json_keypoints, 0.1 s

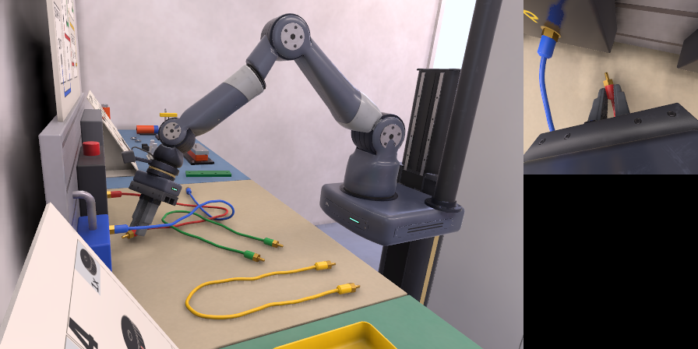R 692 -17 876, 43 25 -87, 50 -86 0, 14. Base. Camera 755 705 1209, -42 -86 -27, -90 42 7
{"arm": {"points": [639.7, -47.0, 979.7, 683.1, -2.5, 875.7, 700.2, -31.8, 875.8]}, "base": [0.0, 0.0, 0.000]}

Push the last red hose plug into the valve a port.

{"arm": {"points": [628.0, -28.4, 1017.6, 678.2, 5.5, 913.5, 686.8, -13.0, 913.5]}, "base": [0.1, 0.0, 0.000]}
